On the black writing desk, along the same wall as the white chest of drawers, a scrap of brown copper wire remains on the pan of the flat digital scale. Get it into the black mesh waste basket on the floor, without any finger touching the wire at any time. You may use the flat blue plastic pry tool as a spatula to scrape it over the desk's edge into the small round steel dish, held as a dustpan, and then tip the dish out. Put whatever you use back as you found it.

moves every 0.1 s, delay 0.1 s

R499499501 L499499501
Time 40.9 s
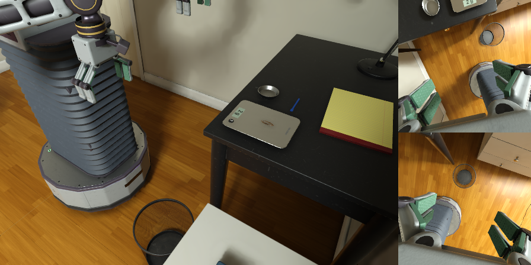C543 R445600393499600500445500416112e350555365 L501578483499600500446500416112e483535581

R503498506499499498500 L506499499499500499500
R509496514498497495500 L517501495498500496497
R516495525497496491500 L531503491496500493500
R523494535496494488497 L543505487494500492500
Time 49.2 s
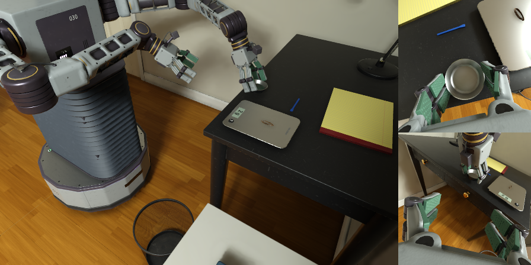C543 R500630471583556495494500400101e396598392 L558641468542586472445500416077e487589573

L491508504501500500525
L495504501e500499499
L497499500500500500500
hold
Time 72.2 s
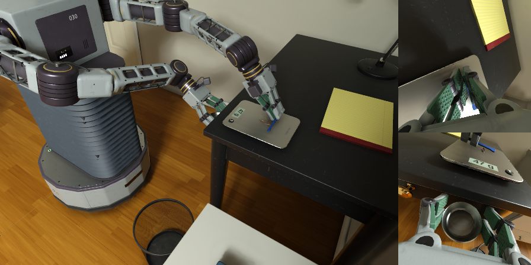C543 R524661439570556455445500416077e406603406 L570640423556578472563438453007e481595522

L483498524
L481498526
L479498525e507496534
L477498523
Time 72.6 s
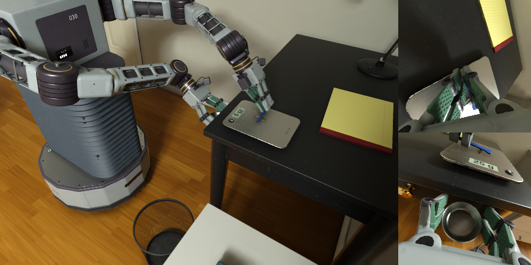C543 R524661439570556455445500416077e406603406 L562640434556578471562437453007e487594540

L476498519
L475499517
L476498515501500500500
L478498514e501499515
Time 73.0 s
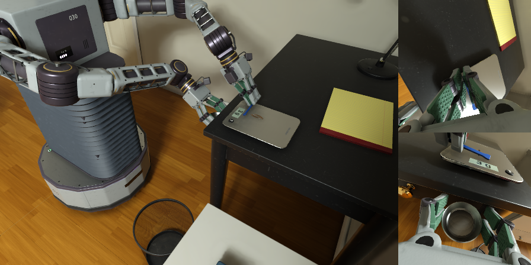C543 R524661439570556455445500416077e406603406 L552640443556578471562438453007e488593553

L480499512e500496513
L482499511
L484499510
L487497508
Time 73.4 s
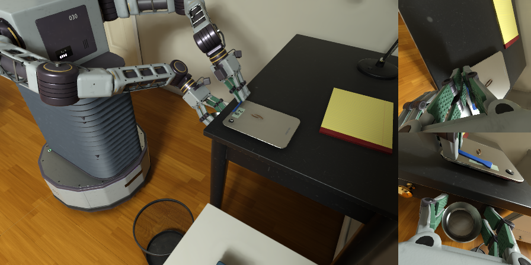C543 R524662439570556455445500416077e407603406 L544640448556578472562438453007e488591561

L491498505
hold
hold
hold
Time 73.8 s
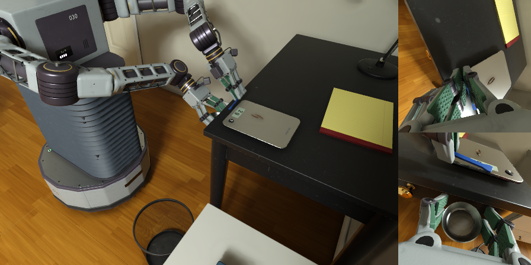C543 R524661439570556455445500416077e406603406 L542640450556578472563438453007e488591564

L498498500
L499496499
L502489496501500501500
L507485492502500503500
L516488485503500505500
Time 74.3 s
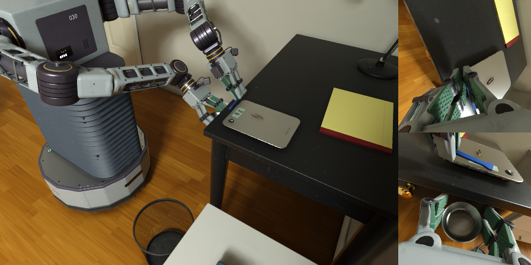C543 R524661439570556455445500416077e406603406 L542638449555579472563439452007e488591563

L522493479503499506500
L522496478503499506500
L520498481503500505500e495499459
L519499483503500505500e492499459
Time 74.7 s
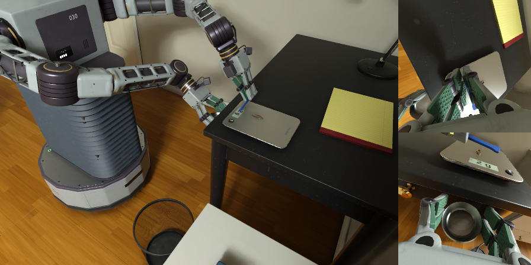C543 R524662439570556455445500416077e406603406 L551635441548584476569447450007e488590549

L517498484502499504500
L515500486502499503500
L514501487502500502500
L512502488501500501500
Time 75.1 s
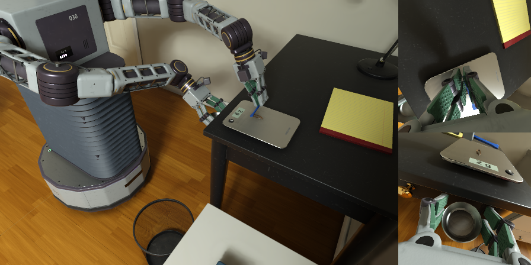C543 R524661439570556455445500416077e407603406 L560636434542589480573454449007e484590532

L510503490501500501500
L508503493
L504502496
hold
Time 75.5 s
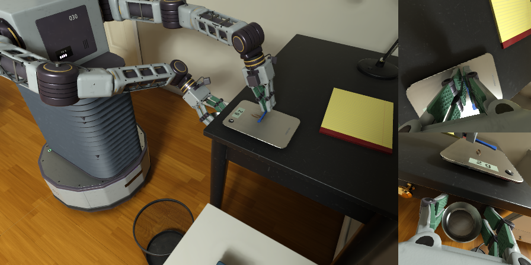C543 R524661439570556455445500416077e407603406 L565637429539590482574457448007e478591518

hold
hold
hold
L498499501
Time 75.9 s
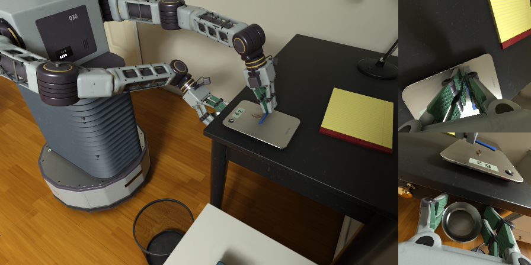C543 R524661439570556455445500416077e406603406 L566638429540590482574457448007e478591517

L499501502
L499502502
L499502501
L498502501
